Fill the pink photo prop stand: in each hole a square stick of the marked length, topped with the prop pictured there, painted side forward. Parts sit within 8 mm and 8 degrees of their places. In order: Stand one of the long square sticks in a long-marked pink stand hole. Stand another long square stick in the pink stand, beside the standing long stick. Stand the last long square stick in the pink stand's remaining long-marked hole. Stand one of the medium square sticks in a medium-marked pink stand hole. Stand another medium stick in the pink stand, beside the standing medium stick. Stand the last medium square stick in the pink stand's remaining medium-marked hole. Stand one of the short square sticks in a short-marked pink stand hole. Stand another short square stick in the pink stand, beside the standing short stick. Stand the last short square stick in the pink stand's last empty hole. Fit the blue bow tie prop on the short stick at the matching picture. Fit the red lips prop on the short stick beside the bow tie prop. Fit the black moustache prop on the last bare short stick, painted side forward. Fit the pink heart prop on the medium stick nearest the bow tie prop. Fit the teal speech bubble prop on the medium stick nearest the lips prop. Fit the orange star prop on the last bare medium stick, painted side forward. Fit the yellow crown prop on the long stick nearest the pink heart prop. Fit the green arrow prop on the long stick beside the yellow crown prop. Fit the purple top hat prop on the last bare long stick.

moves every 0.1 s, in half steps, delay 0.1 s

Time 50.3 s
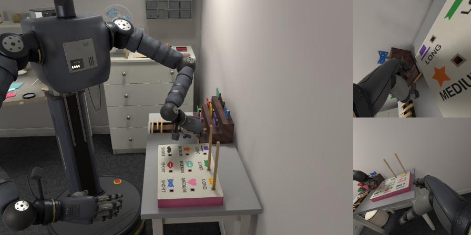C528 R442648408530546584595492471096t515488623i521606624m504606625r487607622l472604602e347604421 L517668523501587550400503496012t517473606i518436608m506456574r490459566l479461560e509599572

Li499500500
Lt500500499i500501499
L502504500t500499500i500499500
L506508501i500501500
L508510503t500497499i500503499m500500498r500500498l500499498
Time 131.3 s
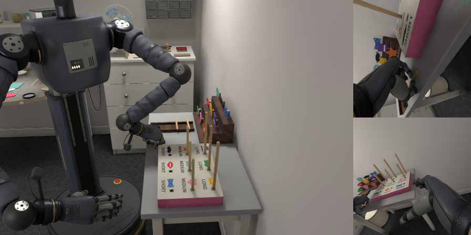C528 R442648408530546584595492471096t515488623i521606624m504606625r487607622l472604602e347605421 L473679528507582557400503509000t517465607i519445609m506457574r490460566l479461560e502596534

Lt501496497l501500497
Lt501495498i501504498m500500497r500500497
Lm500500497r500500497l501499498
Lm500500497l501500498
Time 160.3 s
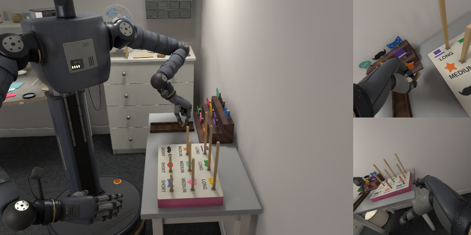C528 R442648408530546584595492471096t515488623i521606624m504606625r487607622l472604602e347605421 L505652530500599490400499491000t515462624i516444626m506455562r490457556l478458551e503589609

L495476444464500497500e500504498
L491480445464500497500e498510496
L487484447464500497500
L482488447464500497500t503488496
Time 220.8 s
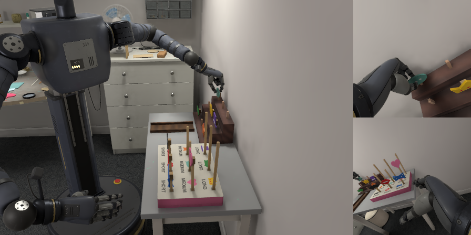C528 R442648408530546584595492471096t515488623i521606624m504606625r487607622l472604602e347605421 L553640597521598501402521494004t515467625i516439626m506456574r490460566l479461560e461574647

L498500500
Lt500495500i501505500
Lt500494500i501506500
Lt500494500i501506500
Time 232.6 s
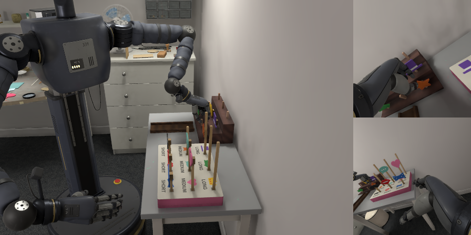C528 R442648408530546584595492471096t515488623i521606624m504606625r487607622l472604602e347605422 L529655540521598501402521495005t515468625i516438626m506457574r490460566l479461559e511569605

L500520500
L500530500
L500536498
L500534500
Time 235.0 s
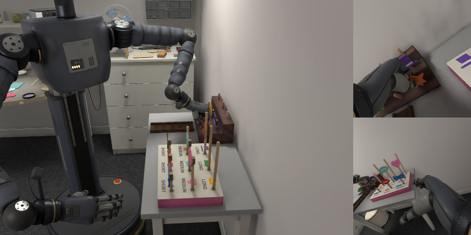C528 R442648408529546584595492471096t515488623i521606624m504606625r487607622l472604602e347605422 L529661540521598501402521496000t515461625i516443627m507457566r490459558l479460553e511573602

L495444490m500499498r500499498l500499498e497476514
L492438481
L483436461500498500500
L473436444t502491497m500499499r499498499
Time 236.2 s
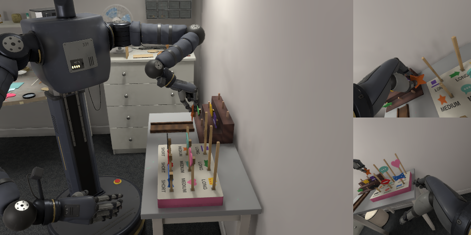C528 R442648408529546584595492471096t515488623i521606624m504606625r487607622l472604602e347605422 L513623505523597499403523493000t515461625i516445626m507455563r490457556l478458551e519564572

L471496436e488466407
L478510456e488478435
L488520477e490488459
L497520492498500500500e494492478
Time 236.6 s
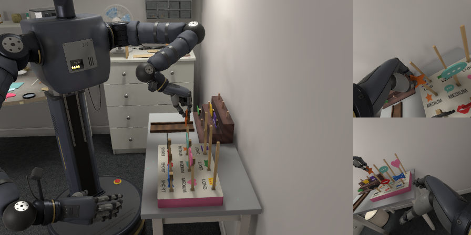C528 R442648408530546584595492471096t515488623i521606624m504606625r487607622l472604602e347605422 L507623492523597499403523492000t515461625i516445626m507455563r490457556l478458551e517558553

L500512500
L500504500500500500500
L500502500
hold
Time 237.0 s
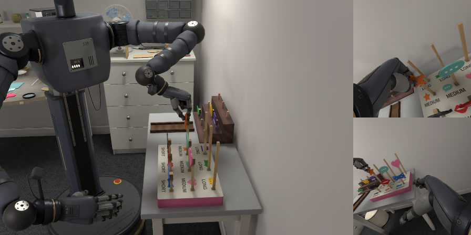C528 R442648408530546584595492471096t515488623i521606624m504606625r487607622l472604602e348605422 L507625492523597499403523492000t515461625i516445626m507455563r490457556l478458551e516557550

hold
hold
L500502502498500498500
L498504502498500494500
L498506502495500492500
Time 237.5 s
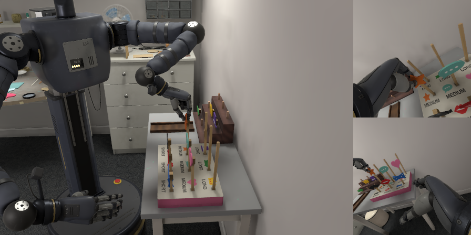C528 R442648408530546584595492471096t515488623i521606624m504606625r487607622l472604602e347605422 L507626492525597498404525491000t515461625i516445626m507455563r490457556l478458551e516557550

L500508502495500492500t502490497i501509497
L500512502498498494500
L500514502
L500514500
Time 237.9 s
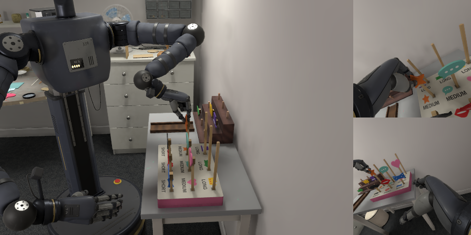C528 R442648408530546584595492471096t515488623i521606624m504606625r487607622l472604602e347605422 L507628492529596496405529490000t515460625i516445626m507455563r490457556l478458551e516560548

L500512500
hold
L500506500
hold
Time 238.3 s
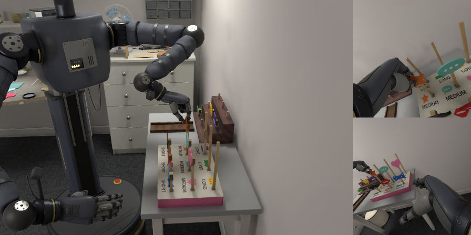C528 R442648408530546584595492471096t515488623i521606624m504606625r487607622l472604602e347605422 L507629492529595496405529490000t515460625i516445626m507455563r490457556l478458551e516560548

hold
hold
L502508502500502500500
L504514502
L504516502
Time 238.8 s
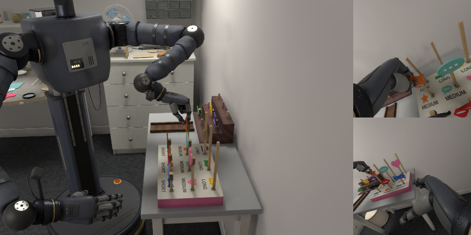C528 R442648408530546584595492471096t515488623i521606624m504606625r487607622l472604602e348605422 L507630492530595495405529491000t515460625i516445626m507455563r490457556l478458551e516561548

L502518502
L500518502
L498518502
hold
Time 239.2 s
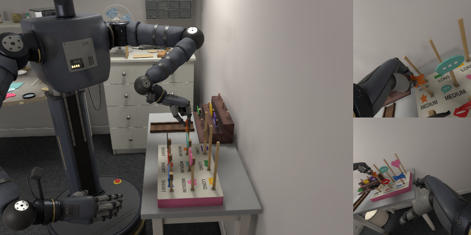C528 R442648409530546584595492471096t515488623i521606624m504606625r487607622l472604602e348605422 L507632492530595495405530490000t515460625i516445626m507455563r490457556l478458551e516563548

hold
hold
hold
L500514502
hold
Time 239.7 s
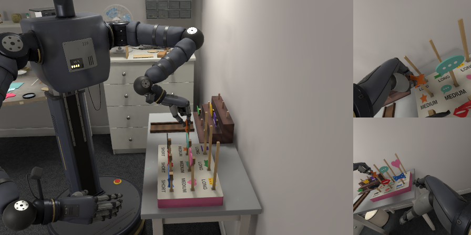C528 R442648409530546584595492471096t515488623i521606624m504606625r487607622l472604602e348605422 L507632492531595495405530490000t515460625i516445626m507455563r490457556l478458551e516563548

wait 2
L502508502
L500502500t502493498i501507498e502490500
L502500500t500497499i500502499
Lt500501500i500499500
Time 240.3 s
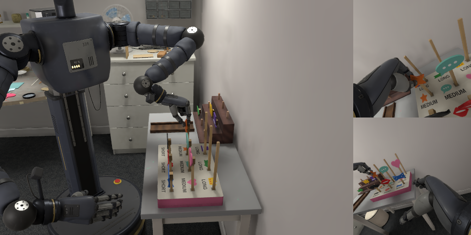C528 R442648409529546584595492471096t515488623i521606624m504606625r487607622l472604602e347605422 L507632492530595495405529491000t516460625i516445626m507455563r490457556l478458551e516562547

Lt500502500i500498500
Lt500503500i499497500
Lt500504500i499496500
Lt500506500i499494500m500502503r500502504l500501504
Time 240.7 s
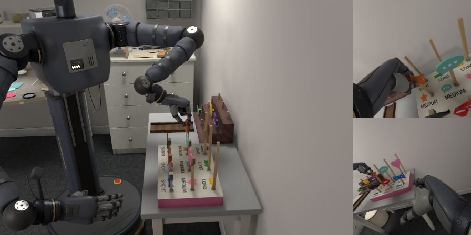C528 R442648408530546584595492471096t515488623i521606624m504606625r487607622l472604602e347605422 L507632492529595495405529491000t515463625i516442626m507455563r490457556l478458551e516561547

Li500496500m500501503r500501503l500501503
Lm500501507r500502507l501502506
Lt500501500i500500499m500500504r500501504l500500503
L500498500r500500504l500499503
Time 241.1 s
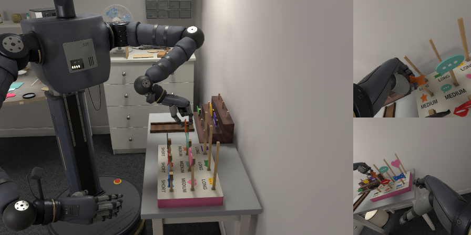C528 R442648408530546584595492471096t515488623i521606624m504606625r487607622l472604602e347605422 L507632492529595495405529491006t515468625i516438626m507456569r490459562l478460556e516561548

L500490500502502502500m500500502r500500502l500500502
L500476500502502504500r500500502
L500456500505502508500m499500502r500500502
L502444502509502511500m499500502r500500502l501500501
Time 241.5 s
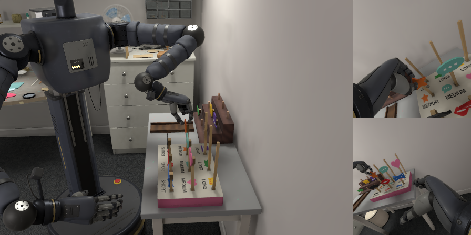C528 R442648408530546584595492471096t515488623i521606624m504606625r487607622l472604602e347605422 L507627492526596497404526492006t515468625i515438625m507456571r490459565l478460558e516558550

L504450506509502509500m500500502r500501501l501500501e504458522
L509464517505502508500m500500502r500501501e500456526
L517480539502502504500m500500502l500501501e504462546
L527494562e508480572
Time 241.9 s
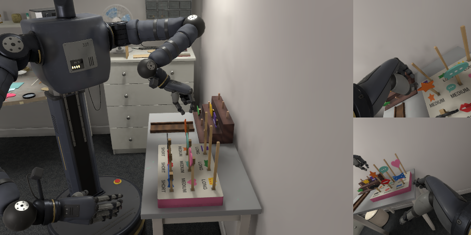C528 R442648408530546584595492471096t515488623i521606624m504606625r487607622l472604602e347605422 L508619495521598501402521495006t515468625i515438625m506457573r490460566l479460559e517551554

L537504581e506496592
L540510593
L540516595
L542522595
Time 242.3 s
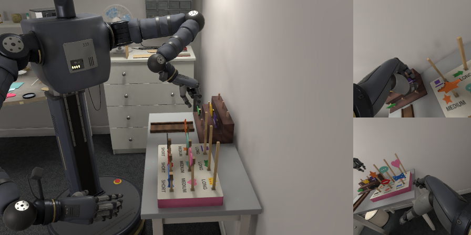C528 R442648408529546584595492471096t515488623i521606624m504606625r487607622l472604602e347605422 L516620513521598501402521495006t515468625i515438625m506457574r490460566l478461560e518549574

L540530593
L538534591e460548626
Re500500500 L540536589e446554625
L542536591
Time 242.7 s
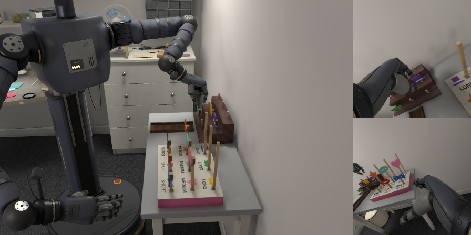C528 R442648408530546584595492471096t515488623i521606624m504606625r487607622l472604602e347605422 L526628536521598501402521495006t515468625i515438625m506457574r490460566l478461560e509560609

L542532593
L540528593
L540526593
L538524589
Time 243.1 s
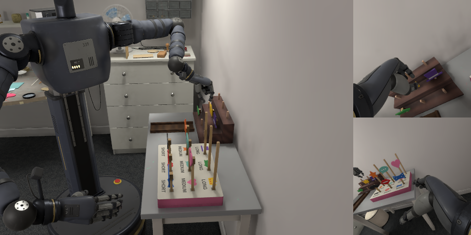C528 R442648408530546584595492471096t515488623i521606624m504606625r487607622l472604602e347605422 L535635557521598501402521495006t515468625i515438625m506457574r490460566l478461560e492563630

L532528572
L522532550
L512532527
L505526510
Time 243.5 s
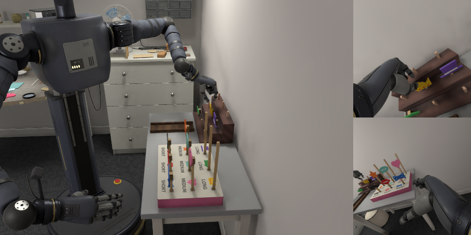C528 R442648409530546584595492471096t515488623i521606624m504606625r487607622l472604602e347605422 L540640568521598501402521495006t515468625i515438625m506457574r490460566l478461560e485563636

L500514502
L500504500
hold
hold
hold
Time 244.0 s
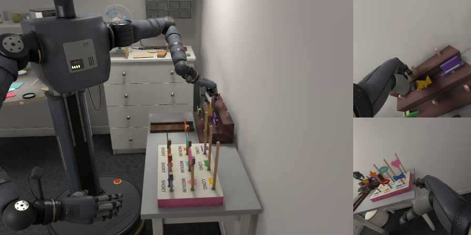C528 R442648408530546584595492471096t515488623i521606624m504606625r487607622l472604602e347605422 L541643569521598501402521495006t515468625i515438625m506457574r490460566l478461560e486563636

L500508500
L500518498
L500528498e525492484
L500534500
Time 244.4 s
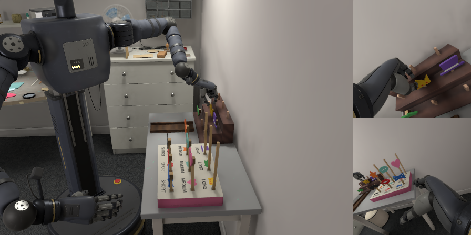C528 R442648408530546584595492471096t515488623i521606624m504606625r487607622l472604602e347605422 L541647569521598501402521495006t515468625i515438625m506457574r490460566l478461560e488563634

L500532500
L500522500
L498512500
hold
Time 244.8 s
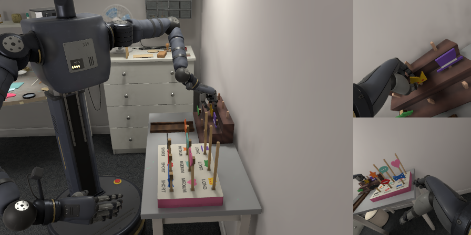C528 R442648408530546584595492471096t515488623i521606624m504606625r487607622l472604602e347605422 L541652568521598501402521495006t515468625i515438625m506457574r490460566l478461560e492563631

hold
Lt500495500i500503501
Lt500494500
Lt500494500i501505500
Lt500494500i501507500
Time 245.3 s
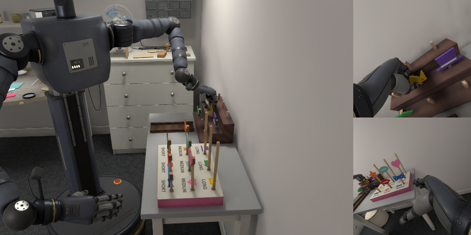C528 R442648408530546584595492471096t515488623i521606624m504606625r487607622l472604602e347605422 L541652568521598501402521495001t515465625i515440626m506457574r490460566l478461560e492563631

Lt500494500i501507500
Lt500497499i500504499
Lt500494497i501508496m500500499r500500498l501500498
Lt501491496i502508496m500500497r500500497
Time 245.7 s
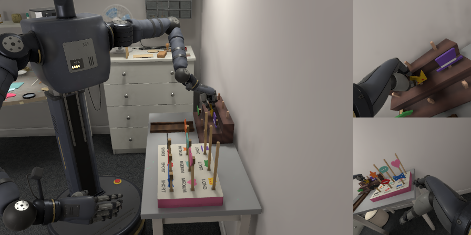C528 R442648408530546584595492471096t515488623i521606624m504606625r487607622l472604602e347605422 L541652568521598501402521495000t515462625i516444627m506457574r490460566l478461560e492563631

Lt501492497l501499497
Lt501491498i502509497m500500497r500500497
Lt500491497i501510497m500500497r500500497l501500497
Lm500500497l500500498
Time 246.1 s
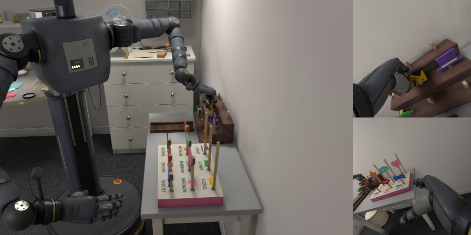C528 R442648408530546584595492471096t515488623i521606624m504606625r487607622l472604602e347605422 L541652568521598501402521495000t516460624i517444626m506456571r490460563l479460556e492563631

Lm500500497r500500497l500500498
L500500502m500500497l500499498
L500492502m500500497r500499497l500499498
L500478500
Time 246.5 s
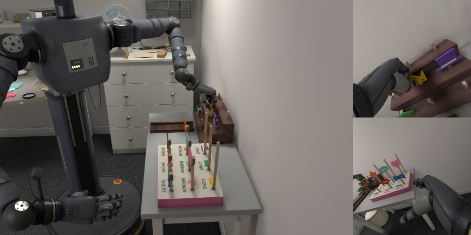C528 R442648408530546584595492471096t515488623i521606624m504606625r487607622l472604602e347605422 L541652568521598501402521495000t515459624i516444626m506456567r490460560l479460554e492563631

L500462500m500500497r500499498l500499498
L500450498
L499446488
L500444472t501491497m500499499r500499499
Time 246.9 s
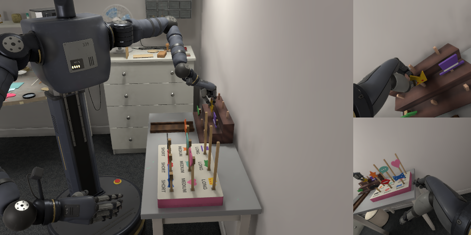C528 R442648408530546584595492471096t515488623i521606624m504606625r487607622l472604602e347605422 L541644568521598501402521495000t515460624i516445626m506456564r490459557l478459552e487562634

L500448448
L498450426
L499448412r500499499
L498448408500498500500
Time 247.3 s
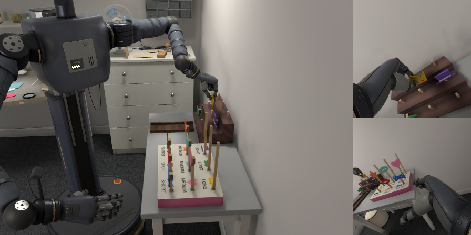C528 R442648408530546584595492471096t515488623i521606624m504606625r487607622l472604602e347605422 L540631555521598501402521495000t515460624i516445626m506455563r490458557l478459551e495562628

L496450406
L494452406
L494454404498500498500
L494458402
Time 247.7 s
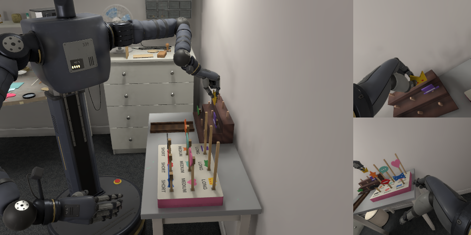C528 R442648408530546584595492471096t515488623i521606624m504606625r487607622l472604602e347605422 L540621537521598501402521494000t515460624i516445626m506455563r490458556l478459551e506561615

L492462402
L488464401e537482396
L488468401498498500500e529478391
L488472401
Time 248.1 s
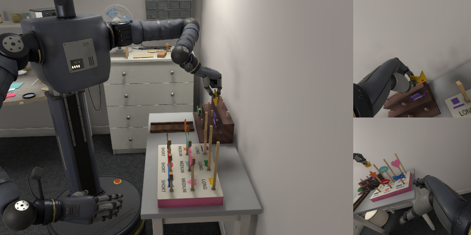C528 R442648408530546584595492471096t515488623i521606624m504606625r487607622l472604602e347605422 L538613515522598500403522494000t515460624i516445626m506455563r490458556l478459551e515559593

L485474399
L485472399500500498500
L485478399
L487482397498500498500e491488398
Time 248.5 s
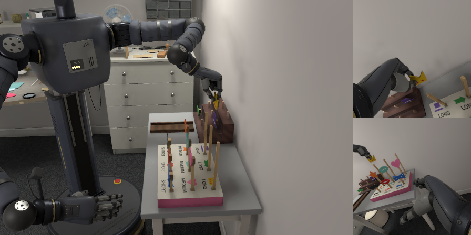C528 R442648408530546584595492471096t515488623i521606624m504606625r487607622l472604602e347605422 L535607493522598500403522493000t515460624i516445626m506455563r490458556l478459551e519556569

L487486397e483488397
L489490397e477496400
L489498395498500500500t502490497r499499500e472506402
L489502395e464506401
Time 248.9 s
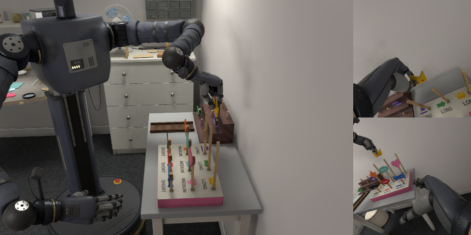C528 R442648408530546584595492471096t515488623i521606624m504606625r487607622l472604602e347605422 L532604470523597499403522492000t515460624i516445626m506455563r490458556l478459551e515554547

L489504399498498498500e456504403
L492504404
L493510420
L495520442
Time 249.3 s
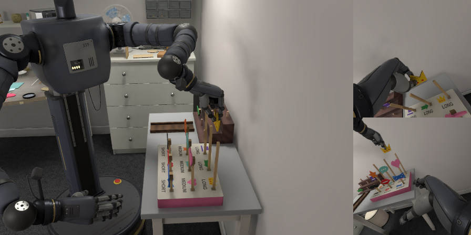C528 R442648408530546584595492471096t515488623i521606624m504606625r487607622l472604602e347605421 L530604447523597499403522491000t515459624i516445626m506455563r489457556l478459551e506555526

L499524470
L501522490
L502514500
hold
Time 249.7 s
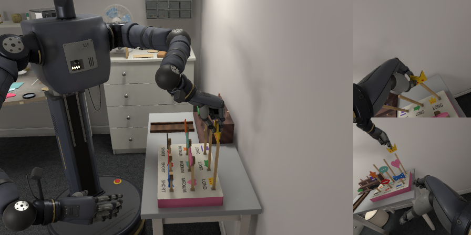C528 R442648408530546584595492471096t515488623i521606624m504606625r487607622l472604602e347605421 L529610439523597499403523491000t515459624i516445626m506455563r489457556l478459551e501559518

hold
hold
hold
L498504502498500496500
L498508502496502494500
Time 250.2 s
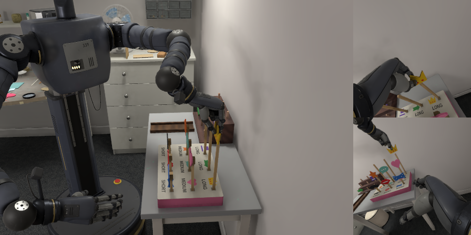C528 R442648408530546584595492471096t515488623i521606624m504606625r487607622l472604602e347605421 L529610439523597499403523491000t515459624i516445626m506455563r489457556l478459551e501559518

L498514502498502494500
L498516502498502496500
L498518500
L500516500500500498500
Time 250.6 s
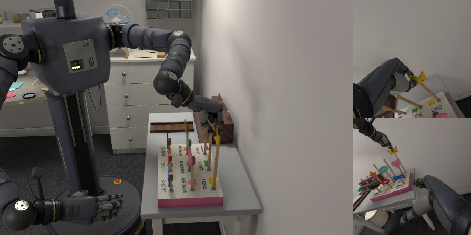C528 R442648408530546584595492471096t515488623i521606624m504606625r487607622l472604602e347605421 L529612439527596496404526492000t515459624i516445626m506455563r489457556l478459551e502561519

L500510500
hold
hold
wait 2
L498508500
